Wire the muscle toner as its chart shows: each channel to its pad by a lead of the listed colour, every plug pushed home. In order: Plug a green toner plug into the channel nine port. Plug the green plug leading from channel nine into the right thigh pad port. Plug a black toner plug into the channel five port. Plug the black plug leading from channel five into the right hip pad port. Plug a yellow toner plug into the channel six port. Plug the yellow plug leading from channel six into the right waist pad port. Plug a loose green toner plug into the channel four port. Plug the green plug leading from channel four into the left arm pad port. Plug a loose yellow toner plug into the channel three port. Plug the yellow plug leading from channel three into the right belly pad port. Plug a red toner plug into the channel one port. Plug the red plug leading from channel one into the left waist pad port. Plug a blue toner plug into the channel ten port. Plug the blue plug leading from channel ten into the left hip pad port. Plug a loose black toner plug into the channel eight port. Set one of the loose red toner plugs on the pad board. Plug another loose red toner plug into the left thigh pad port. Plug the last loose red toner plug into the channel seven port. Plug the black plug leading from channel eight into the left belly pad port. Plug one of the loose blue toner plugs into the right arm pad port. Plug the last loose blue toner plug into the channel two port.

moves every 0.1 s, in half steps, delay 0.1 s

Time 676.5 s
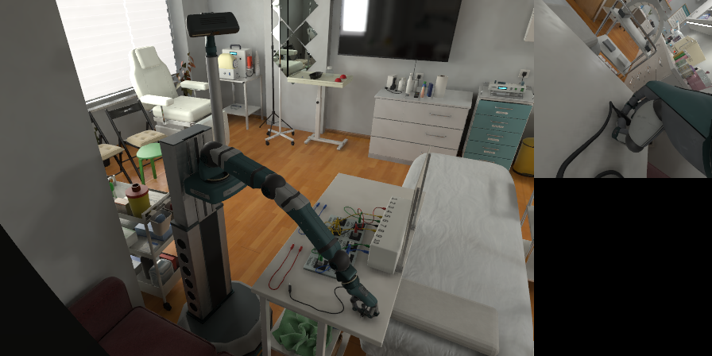C530 R580768461493599486588500452002t518535606i518559607m507544565e501668528

R502504501466456515500t500502499m500500502
R499504502465458512500t500501500m500500503
R499504502463460511500i500500501m500500503
R499504502460462509500m500500503
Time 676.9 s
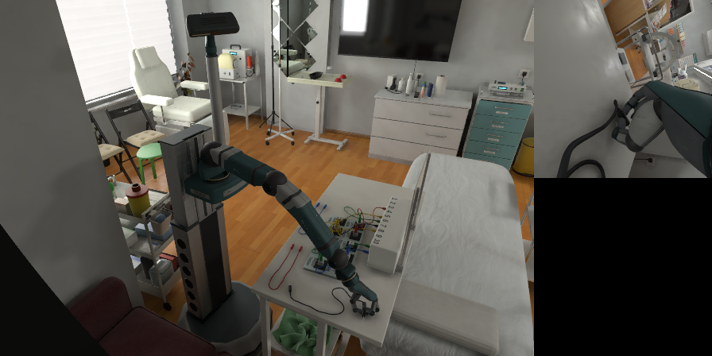C530 R581767460492591458598500482001t518535606i518559607m507544568e502664529

R498504503460466505500
R499504502462472501500t500501500i500499500m500500502
R499506502476482502500t500504499i500497499m499500500
Rt501505498i501495498m500500497
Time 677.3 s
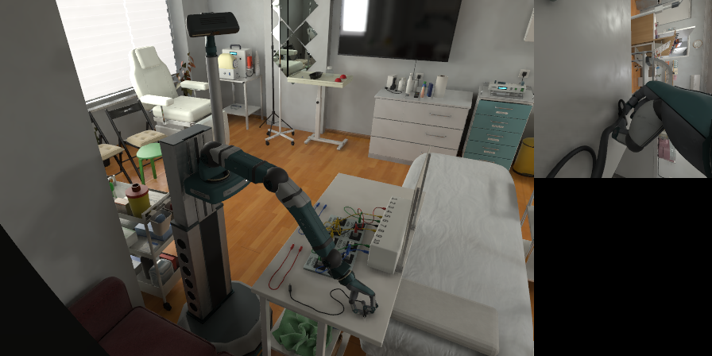C530 R581766460501577436600500502001t517535606i518559607m506544570e503662530

Rt501505498
R498502499m500500497
R498488499m500500497
R498472499m500500497
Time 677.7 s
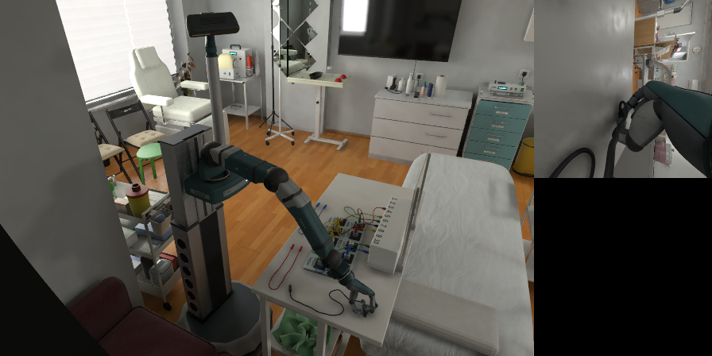C530 R581766460501577436600501502001t518535606i519559607m506544566e503661530

R498458499
R498460499t500503499i500498499m500501498
R498476499t500502499m500501500
R501492498m500500502
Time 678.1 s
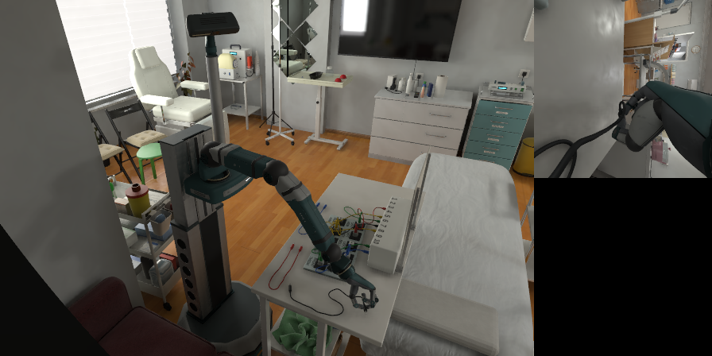C530 R581758460501577436600500502001t518535606i518559607m506545564e503654530

hold
R500500500m500500502
hold
hold
R500470500t500503498m500500501
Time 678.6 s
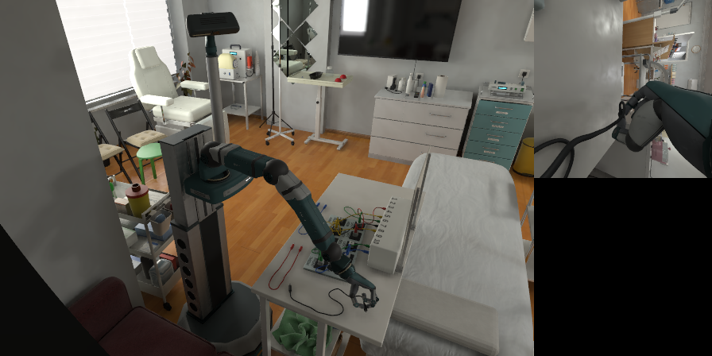C530 R581758460501577436600500502001t518535606i518559607m506544566e503654530

R500438500t501505497i501496498m500500499
R503404506499498502500t501506497i501495498m500500498
R510388519500494504500
R526402554497482512500m500501498
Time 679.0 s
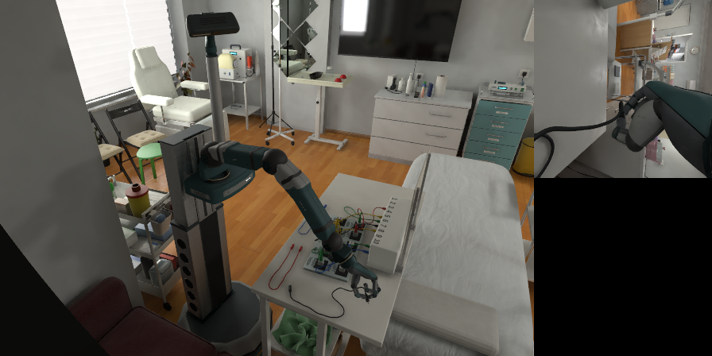C530 R582740462502577436600501504001t518535606i519559607m506544565e501638532

R544434592493470519500t500508496i501493497
R552466618492460526500t500509495i501492496
R550488629491458527500t501510494i502491495m500500499
R546498635489454526500t501512494i502490495
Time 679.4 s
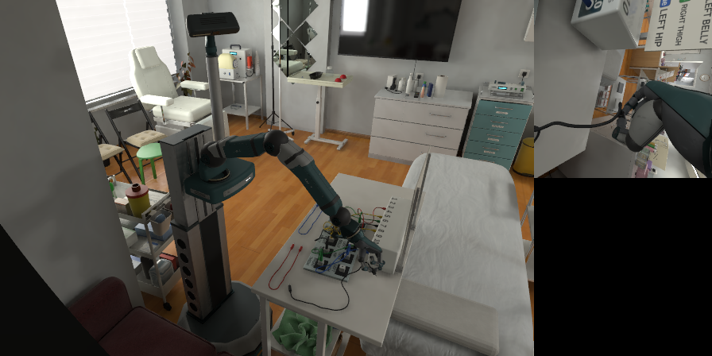C530 R592731484507573432594519529001t517535606i518559608m506545563e505628543

R540502639489454526500t502513493i502489494
R536500641489452526500
R531502643489452526500
R523500645489450524500i502488494
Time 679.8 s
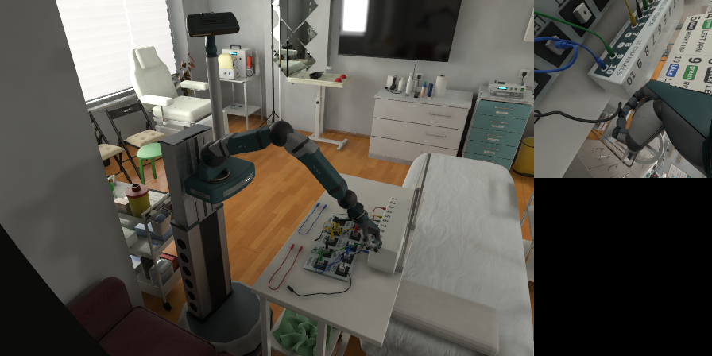C530 R600731513517569430573539557001t518536606i518559608m506545563e509624556

R517500646489450524500
R509504644489450524500
R505512635488452521500
R502544592492466514500
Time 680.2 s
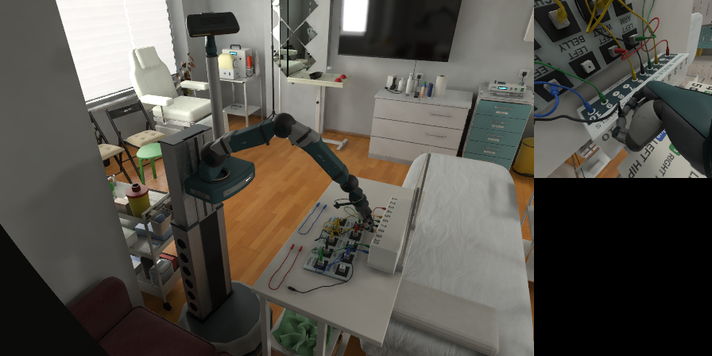C530 R603732543532567433540555573001t518535606i518558608m506545563e512622569

R502578545496484507500
R504586514
R505574503t501512493i502489494
R504556500t501513492i502488493
